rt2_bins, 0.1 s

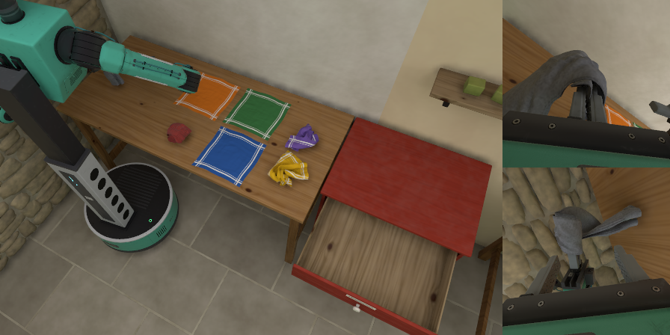R 450 -4 1042, 27 87 -42, -25 -36 -90, 80. L 475 121 1028, 93 -32 -20, -16 -81 57, 4. Base. Camera -707 -1181 2385, 48 20 -85, 33 -94 -4

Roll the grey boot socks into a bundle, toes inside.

0 128 128 128 128 128 128 70 128 128 128 160 116 120 255 128 128 128
